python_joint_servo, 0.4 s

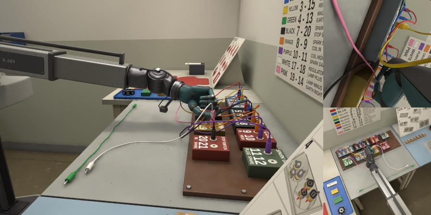R joints -4 81 232 -64 -24 -8, 941 -44 60, 50 -79 -37, 84 54 -2, 0, tips 15 37 105, 20 56 104, 7 33 70, -8 29 64, -17 31 57. Torso joints 608. Base. Camera 931 -751 314, -20 93 -30, 98 20 -2
arm.servo_j([-0.068, 1.419, 0.232, -1.123, -0.414, -0.139])
arm.gripper.move(0.000)
arm.move_thumb(0.015, 0.037, 0.105)
arm.move_index(0.020, 0.056, 0.104)
arm.move_middle(0.007, 0.033, 0.070)
arm.move_ring(-0.008, 0.029, 0.064)
arm.move_little(-0.017, 0.031, 0.057)
torso.move(0.608)
base.move(0.000, 0.000, 0.000)

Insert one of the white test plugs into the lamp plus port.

arm.servo_j([-0.069, 1.423, 0.231, -1.121, -0.416, -0.143])
arm.move_thumb(0.019, 0.049, 0.098)
arm.move_index(0.022, 0.044, 0.096)
arm.move_ring(-0.008, 0.029, 0.063)
arm.move_little(-0.016, 0.031, 0.058)
